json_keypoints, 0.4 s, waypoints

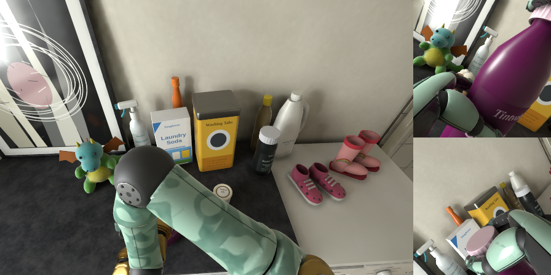R 424 -212 295, 97 -17 -14, -17 -98 0, 26, tips 13 21 104, 17 58 105, 4 60 105. L 410 -203 151, -7 -96 -26, -100 8 1, 81, tips 13 11 103, 17 -89 104, 3 -90 105. Camera 115 -65 716, 49 -56 -67, -75 -67 0
{"right": {"points": [307.3, -191.3, 311.8, 428.2, -189.3, 294.6, 420.2, -234.4, 294.5], "thumb": [12.9, 20.5, 103.7], "index": [17.4, 58.2, 104.6], "middle": [3.7, 59.7, 104.6]}, "left": {"points": [419.2, -87.4, 181.5, 360.1, -199.2, 150.9, 460.4, -206.8, 150.2], "thumb": [13.0, 10.9, 102.8], "index": [17.4, -89.0, 104.3], "middle": [3.3, -89.6, 105.2]}}

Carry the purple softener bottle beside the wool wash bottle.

{"right": {"points": [307.3, -191.2, 326.5, 426.5, -199.1, 309.2, 422.0, -224.5, 309.2], "thumb": [15.8, 45.9, 95.0], "index": [16.7, 39.8, 99.1], "middle": [3.7, 51.3, 101.7]}, "left": {"points": [425.8, -14.3, 190.2, 366.8, -126.1, 159.5, 467.1, -133.6, 158.9], "index": [17.4, -89.2, 104.2], "middle": [3.4, -89.8, 105.1]}}
